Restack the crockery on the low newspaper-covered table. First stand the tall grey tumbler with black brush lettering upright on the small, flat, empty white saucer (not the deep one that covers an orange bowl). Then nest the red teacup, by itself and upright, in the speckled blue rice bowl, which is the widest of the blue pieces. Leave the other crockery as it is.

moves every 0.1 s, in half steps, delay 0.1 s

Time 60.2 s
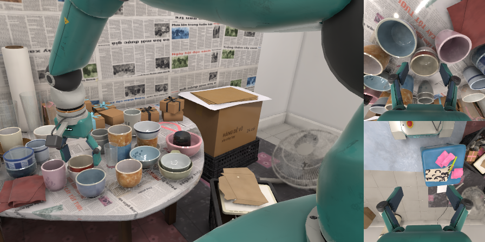C522 R641535312500600500440500580096e633435254 L439591394501599513401500511069e478485351

hold
hold
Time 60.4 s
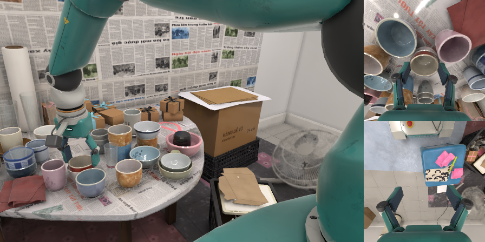C522 R641535312500600500440500580096e633435254 L439591394501599513401500511065e478485351

hold
L498474499
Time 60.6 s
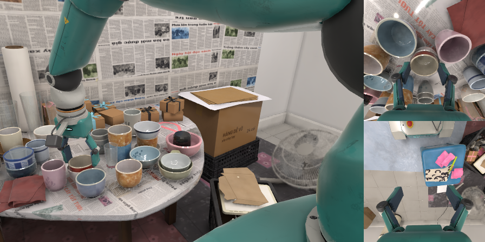C522 R641535312500600500440500580096e633435254 L439591394501599513401500511065e478485351

L498448499
L499418502
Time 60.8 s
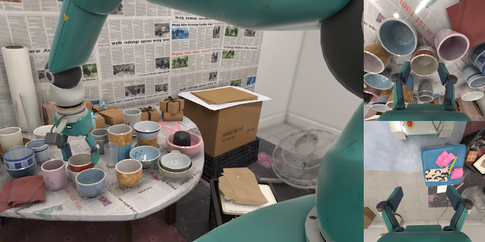C522 R641535312500600500440500580096e633435254 L438587394501599513401500511065e478483351

L502404501498498499500
L507400504498496499500
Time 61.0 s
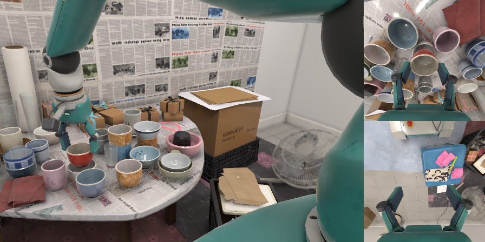C522 R641535312500600500440500580096e633435254 L439576394501599513401500510065e480473349

L520410509500490500500
L542438518500482500500
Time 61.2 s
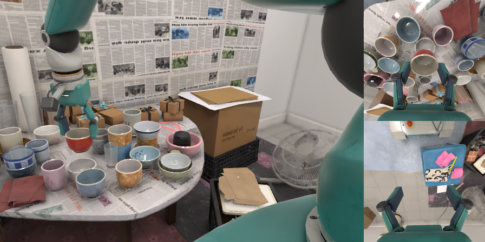C522 R641535312500600500440500580096e633435254 L440568394501599513400500508065e482469348

L562466529500474500500
L574486536500466500500
